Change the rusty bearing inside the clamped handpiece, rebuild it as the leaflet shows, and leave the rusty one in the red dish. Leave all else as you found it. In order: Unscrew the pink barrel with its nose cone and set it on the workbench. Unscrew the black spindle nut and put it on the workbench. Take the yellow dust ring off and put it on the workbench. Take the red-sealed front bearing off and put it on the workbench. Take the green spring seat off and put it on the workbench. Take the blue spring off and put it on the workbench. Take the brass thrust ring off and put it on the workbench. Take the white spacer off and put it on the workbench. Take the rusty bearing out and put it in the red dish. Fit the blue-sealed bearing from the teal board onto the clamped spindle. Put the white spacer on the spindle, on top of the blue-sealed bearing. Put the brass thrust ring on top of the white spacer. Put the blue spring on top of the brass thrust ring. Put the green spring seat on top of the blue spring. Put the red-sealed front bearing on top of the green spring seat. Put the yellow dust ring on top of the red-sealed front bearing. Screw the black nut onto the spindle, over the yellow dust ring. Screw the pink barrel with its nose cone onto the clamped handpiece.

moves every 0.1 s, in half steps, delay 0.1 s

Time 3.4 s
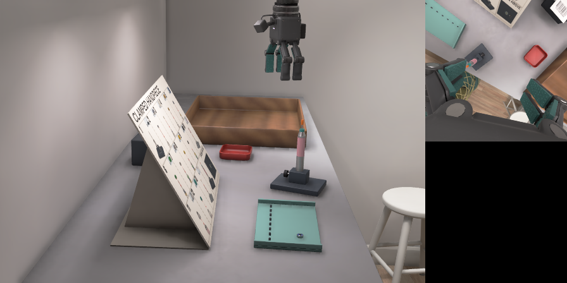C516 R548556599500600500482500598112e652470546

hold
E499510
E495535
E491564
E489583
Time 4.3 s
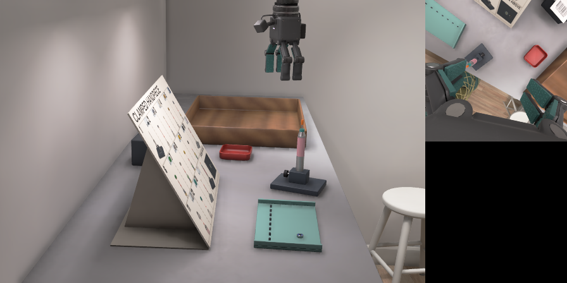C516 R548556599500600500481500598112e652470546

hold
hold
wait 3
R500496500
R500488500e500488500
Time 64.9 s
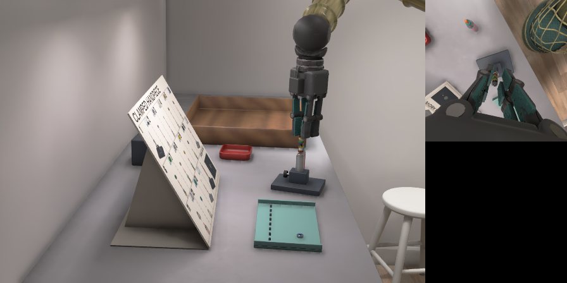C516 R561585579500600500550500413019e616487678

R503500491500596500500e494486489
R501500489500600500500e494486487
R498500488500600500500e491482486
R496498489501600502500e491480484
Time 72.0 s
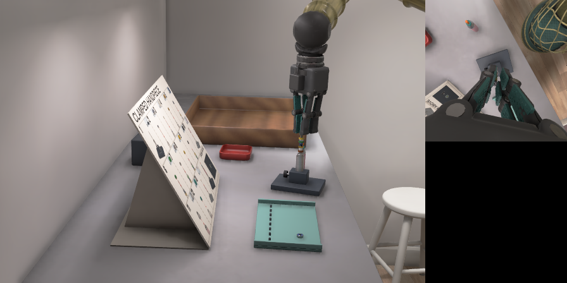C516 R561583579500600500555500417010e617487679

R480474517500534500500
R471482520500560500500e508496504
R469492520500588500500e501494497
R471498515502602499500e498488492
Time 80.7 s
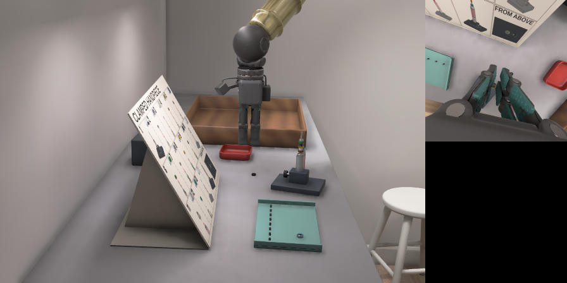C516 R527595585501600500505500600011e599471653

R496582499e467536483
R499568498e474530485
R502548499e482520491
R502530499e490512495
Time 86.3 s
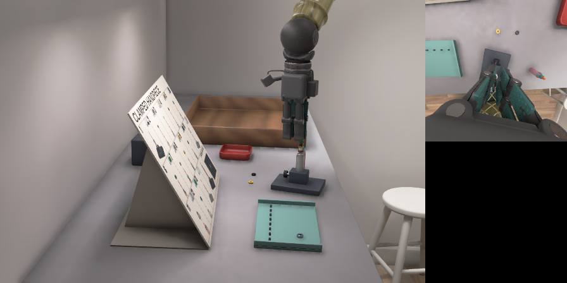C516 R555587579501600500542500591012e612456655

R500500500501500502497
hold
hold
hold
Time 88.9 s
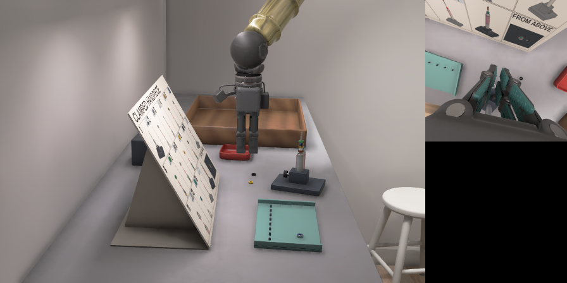C516 R525597576501600500505500600010e595470647

R495582497e467538483
R499568498
R500550500
R501532502
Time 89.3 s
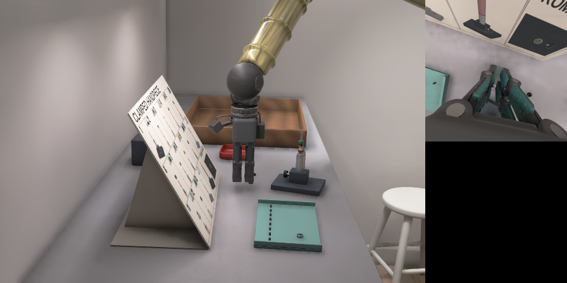C516 R524613576501600500504500600010e587478642

R502516499
R502508499
hold
R501500497
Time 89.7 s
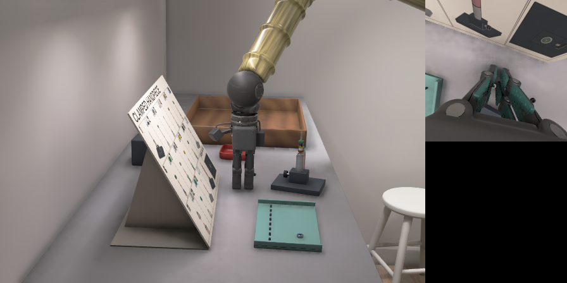C516 R524618576501600500505500600010e586480641

hold
hold
R500498500500500500513
hold
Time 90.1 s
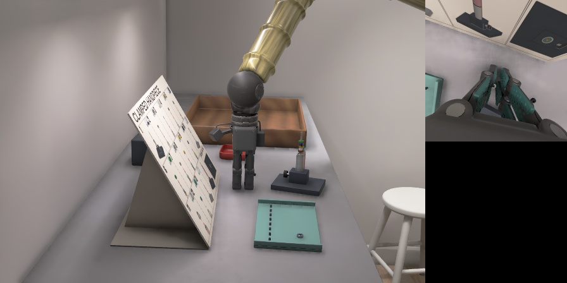C516 R524618576500600500504500600010e585480641

hold
hold
R501496497
R502474499
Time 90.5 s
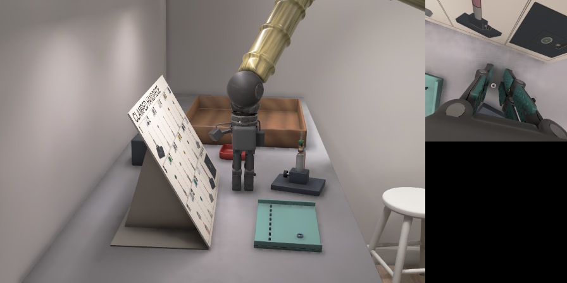C516 R524618576501600500504500600023e586480641

R502446499e523478518
R504418499e533466525
R508404499e539458525
R515398500500500500500e546452525
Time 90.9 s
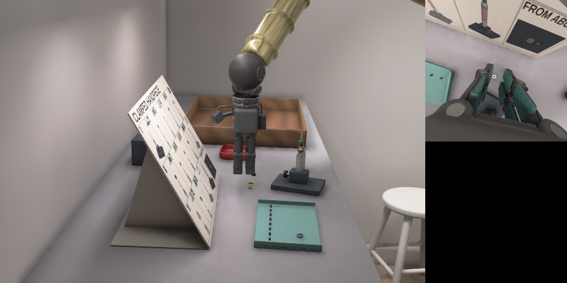C516 R524604576500600500504500600023e590476644

R523400501e548452527
R539404502e553454529
R558416503e556458532
R576444503e556468537
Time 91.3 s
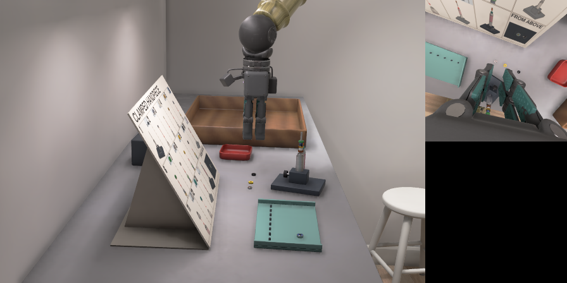C516 R531583576499600500504500600023e601465650

R587470504e551476536
R583490505e543484530
R570500503e533492525
R549508501
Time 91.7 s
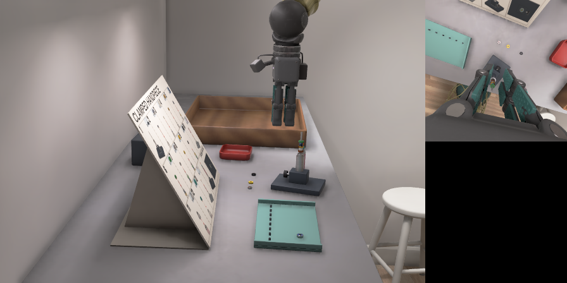C516 R549577577499600500504500600023e613459658

R530510501
R515508501
R506506500
hold
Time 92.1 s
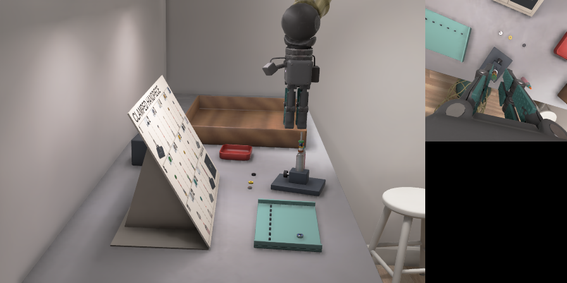C516 R554579578500600500504500600023e616459660

hold
R499500498
hold
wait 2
R500512500
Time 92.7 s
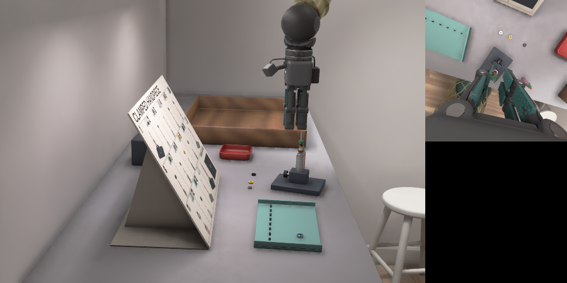C516 R554579578500600500504500600023e615459660

R500526500
R499532498
R499532498e484512497
R502526499e487512500
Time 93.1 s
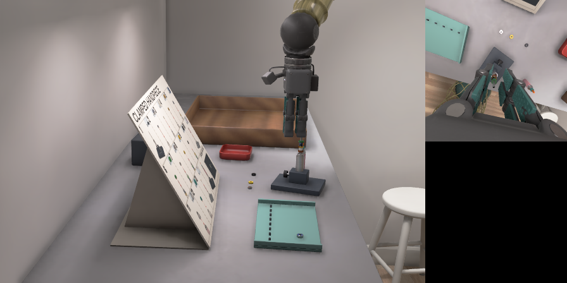C516 R554585577500600500504500600023e613460659

R502516499e493508498
R502508499
R499504498
R499502498
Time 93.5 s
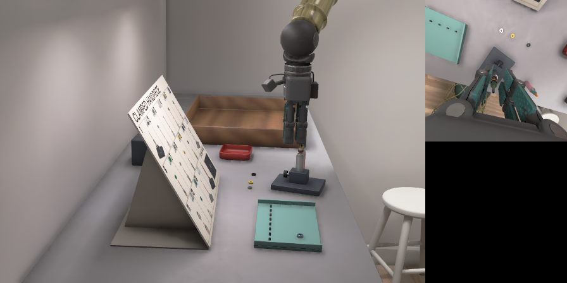C516 R554588578500600500504500600023e611462659

hold
hold
R502498499500500500490
hold
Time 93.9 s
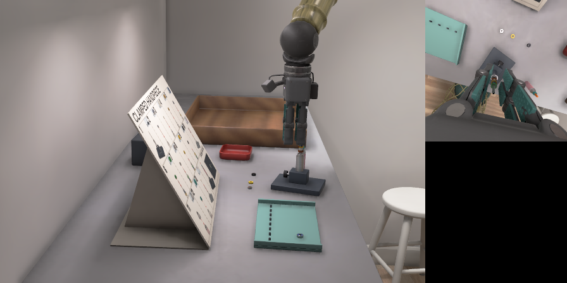C516 R554589578500600500504500600023e611462658

hold
hold
R500500500500500500496
hold
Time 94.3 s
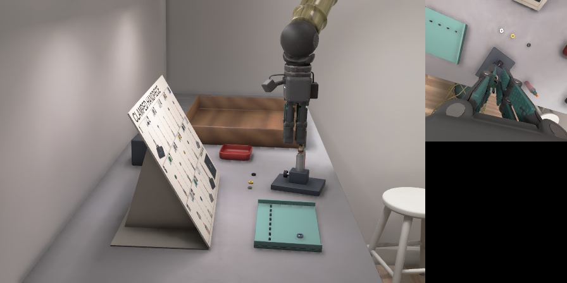C516 R554589578500600500504500600012e611462658

hold
hold
R499500498500500500497
R499500498500500500505
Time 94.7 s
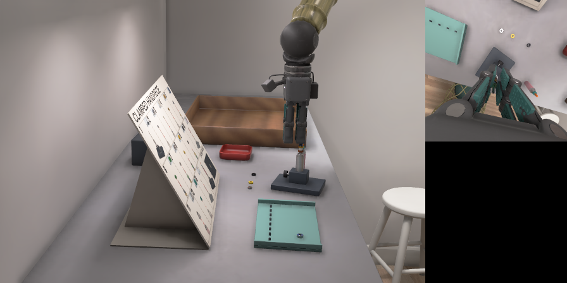C516 R554589578500600500504500600012e611462659

R499502498
hold
hold
R499488498
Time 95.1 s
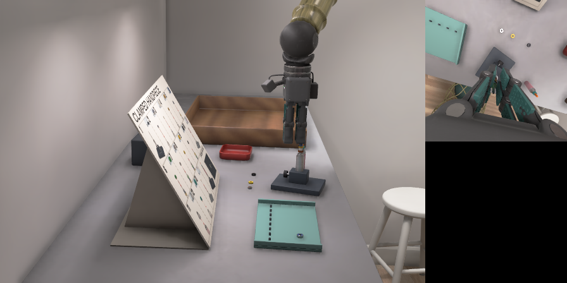C516 R554589578501600500504500600012e611462658

R499474498
R501460497e518488509
R496452495e517488507
R474460485e499488490
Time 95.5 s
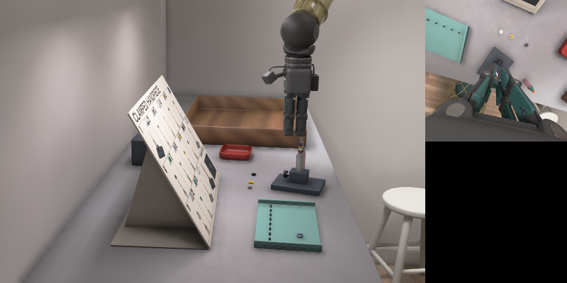C516 R554584578500600500504500600012e613461659

R449472472e475492468
R427490460e453500450
R415508456e439508440
R420532458e435520439
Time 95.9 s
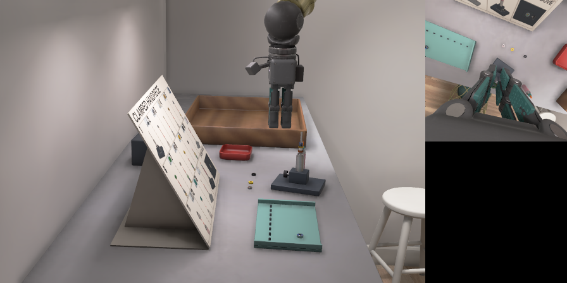C516 R542578571501600500504500600012e608459653

R430558464e434532445
R447580473e439540452
R463592482e446544461
R477598488e452550469
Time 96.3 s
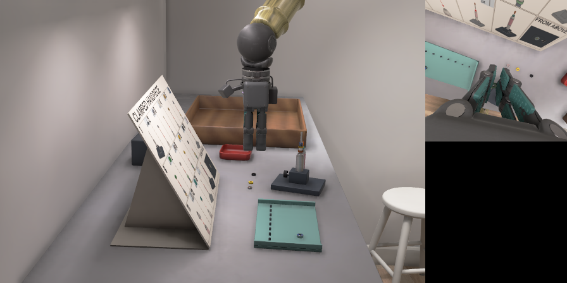C516 R528592564501600500504500600012e594465640

R487596493e460546473
R495586497e467540477
R499570498e474534483
R500550500e482524489
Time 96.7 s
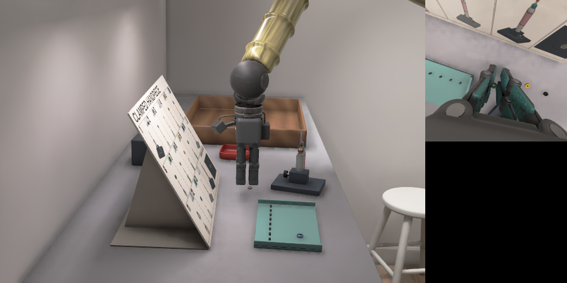C516 R525612563501600500504500600012e584475634

R500532500e489514493
R502518499e495510497
R502508499e497504499
hold
